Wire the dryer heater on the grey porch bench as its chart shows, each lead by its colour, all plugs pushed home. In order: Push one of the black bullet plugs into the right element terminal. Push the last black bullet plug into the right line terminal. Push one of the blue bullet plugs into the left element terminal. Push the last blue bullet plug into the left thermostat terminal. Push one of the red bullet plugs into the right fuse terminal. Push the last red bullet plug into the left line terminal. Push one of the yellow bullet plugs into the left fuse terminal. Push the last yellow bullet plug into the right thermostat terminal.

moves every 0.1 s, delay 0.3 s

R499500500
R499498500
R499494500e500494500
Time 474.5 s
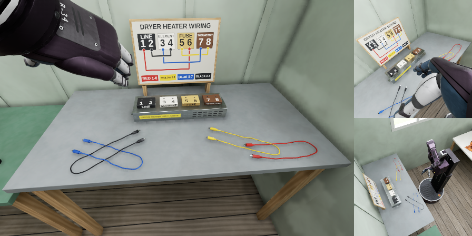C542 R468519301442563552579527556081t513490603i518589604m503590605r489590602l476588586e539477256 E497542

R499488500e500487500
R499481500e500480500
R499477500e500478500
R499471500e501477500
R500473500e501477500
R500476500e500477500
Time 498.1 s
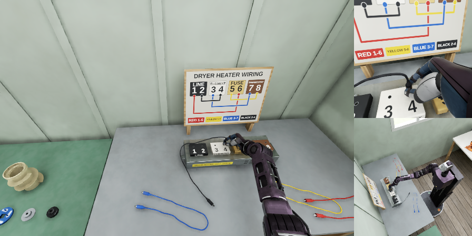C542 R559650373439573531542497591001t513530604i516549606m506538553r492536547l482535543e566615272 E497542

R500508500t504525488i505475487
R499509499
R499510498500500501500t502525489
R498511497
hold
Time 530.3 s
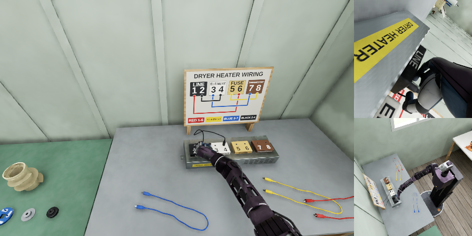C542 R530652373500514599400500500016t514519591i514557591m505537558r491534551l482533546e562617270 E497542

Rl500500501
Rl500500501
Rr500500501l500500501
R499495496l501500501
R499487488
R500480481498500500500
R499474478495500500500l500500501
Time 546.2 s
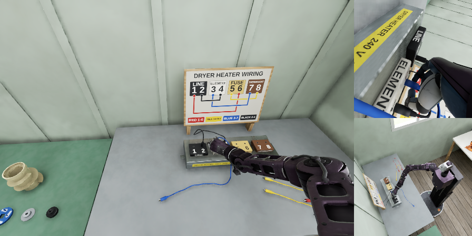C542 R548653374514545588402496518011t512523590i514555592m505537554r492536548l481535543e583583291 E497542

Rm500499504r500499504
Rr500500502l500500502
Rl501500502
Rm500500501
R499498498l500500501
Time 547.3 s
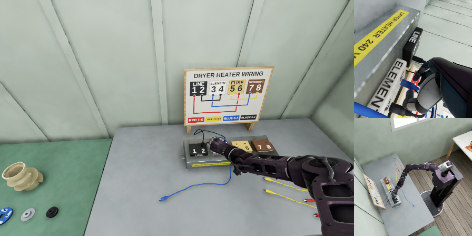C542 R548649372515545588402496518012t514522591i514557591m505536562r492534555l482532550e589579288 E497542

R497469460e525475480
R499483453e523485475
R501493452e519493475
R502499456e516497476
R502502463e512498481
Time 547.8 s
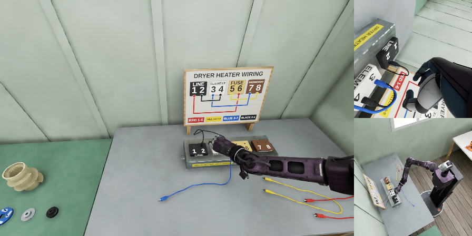C542 R547632356515545588402496518012t514522591i514557591m505536562r492534555l482532550e602568279 E497542

R501502470
R500501482
hold
hold
hold
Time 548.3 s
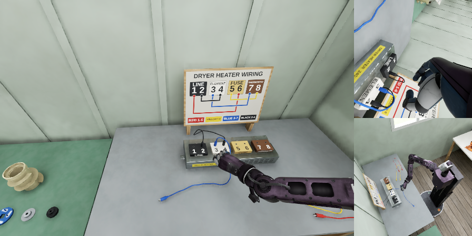C542 R548632338515545588402496518012t514522591i514557591m505536562r492534555l482532550e607567271 E497542

hold
R499500499
B500499500
B500493500
B500483501
B499470502
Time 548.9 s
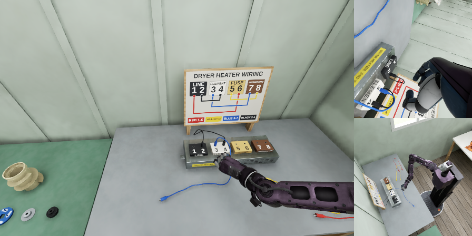C542 R548632337514545588402496518012t514522591i514557591m505536562r492534555l482532550e608567270 E497542

B499459502
B499451502
B500447503
B499447503
B499450503
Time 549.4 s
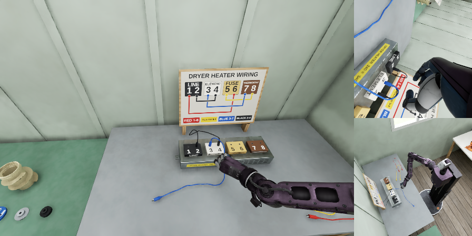C542 R548632337515545588402496518012t514522591i514557591m505536562r492534555l482532550e611567271 E497542

B499458502
B500468502
R496499500 B500480501
hold
hold
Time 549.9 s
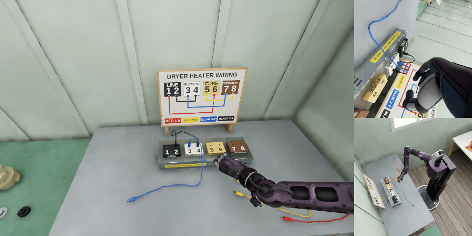C542 R547632337514545588402496518012t514522591i514557591m505536562r492534555l482532550e607567271 E497542

R497499499501500500500
hold
hold
hold
hold
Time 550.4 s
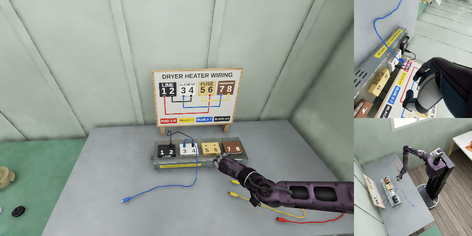C542 R548632337514544589402496518012t514522591i514557591m505536562r492534555l482532550e608567270 E497542

hold
hold
hold
hold
R484502497495503504500
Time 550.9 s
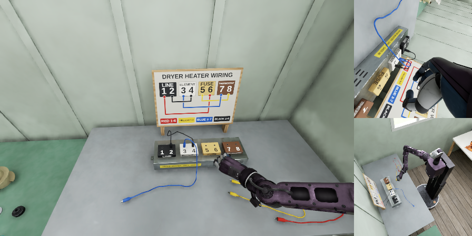C542 R548632337514544589402496518012t514522591i514557591m505536562r492534555l482532550e608567270 E497542

R469503495489507509500
R458505493485509512500
R458505493485509511500e480507527
R458506492485508511500e478507528
R458505492485509512500e476508527
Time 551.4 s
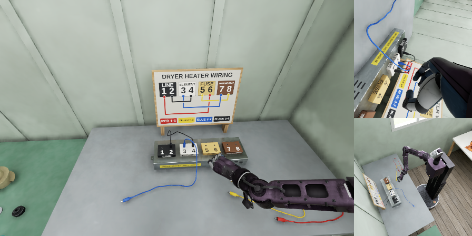C542 R539634335516556582404489526012t514522591i514557591m505536562r492534555l482532550e604569276 E497542

R459506492484509512500
R458506492484509512500
R458506493485509512500
R458506493485509512500e472511520
R459506493485509512500e471511518
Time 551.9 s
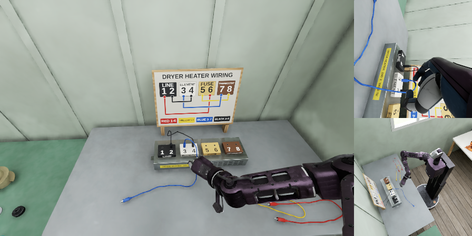C542 R519638331514578562413480544012t514522591i514557591m505536562r492534555l482532550e592574288 E497542

R459506493485509512500e471511516
R459506493485509512500
R459506493485509512500
R459506493485509512500
R460507493485509512500e472514507
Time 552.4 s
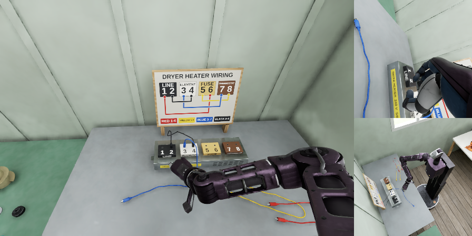C542 R499641327504593538425478563012t514522591i514557591m505536562r492534555l482532550e577580297 E497542

R460509493485509512500e472514505
R460511493485509513500e472516502
R462514493485509512500
R463517493485509512500
R466522494485509512500
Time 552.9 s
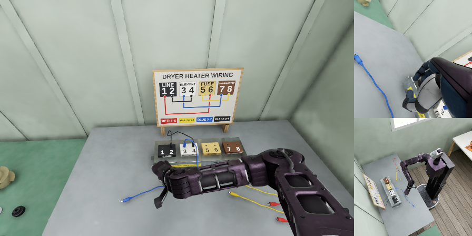C542 R479646322488599513441483579012t514522591i514557591m505536562r492534555l482532550e563588299 E497542

R469526494486509512500
R472529495486509512500
R475529496487508511500
R480526496490506508500e481516490
R484521496495503505500e484511493
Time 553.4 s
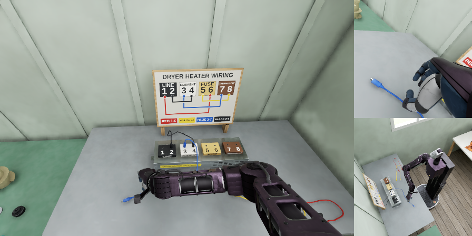C542 R462657319469595491456495590012t514522591i514557591m505536562r492534555l482532550e551599295 E497542

R491512498
R496505499
hold
R499500499500500500500
hold
